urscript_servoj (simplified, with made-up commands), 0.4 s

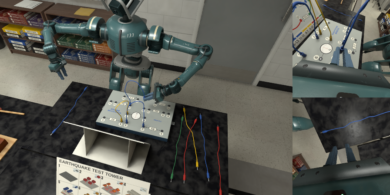R joints 87 83 -83 120 -82 87 -49, 362 -340 990, 1 15 -99, 100 -8 0, 26. L joints 86 86 -109 117 -39 44 95, 363 231 947, 14 -82 -56, -99 -16 0, 12. Torso joints 406. Base. Camera 1206 442 1883, -66 -16 -73, -26 97 2
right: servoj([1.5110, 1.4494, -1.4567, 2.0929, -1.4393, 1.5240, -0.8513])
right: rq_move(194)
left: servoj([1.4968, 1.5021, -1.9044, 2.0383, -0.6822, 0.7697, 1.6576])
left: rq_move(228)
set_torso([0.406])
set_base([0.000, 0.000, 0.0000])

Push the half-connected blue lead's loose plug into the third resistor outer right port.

left: servoj([1.4388, 1.4189, -2.0266, 1.9485, -0.5663, 0.6718, 1.4397])
left: rq_move(255)
set_base([0.000, 0.000, 0.0001])
